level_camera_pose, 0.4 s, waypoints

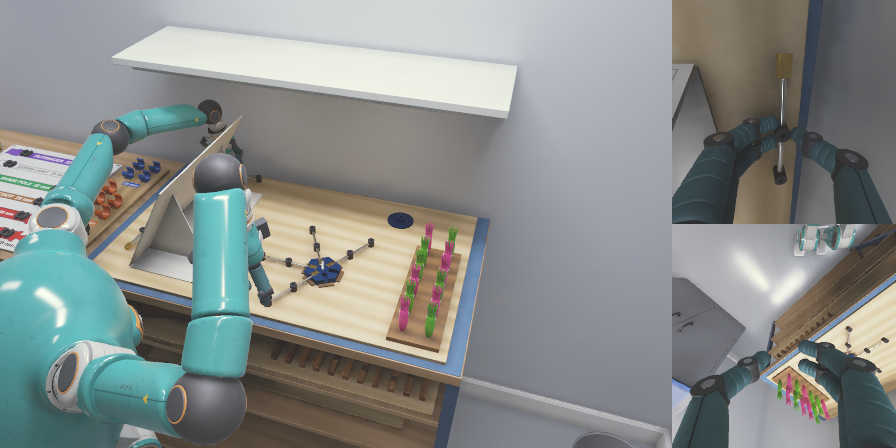R -132 646 670, 13 99 9, -52 -1 86, 31, tips 0 -24 146, 12 24 147, -12 23 147. L -323 940 1522, 21 96 17, 34 -23 91, 13, tips 0 16 146, 12 -15 147, -12 -14 147. Base. Camera 975, 0 60 80, 100 0 0
R467661417513599509448499586031t500500500i500500500m500500500 L419735630521596517534477591013t500500500i500500500m500500500 B500500500

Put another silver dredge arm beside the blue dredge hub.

L419735630521596517534477591000t500486495i500511496m500512496
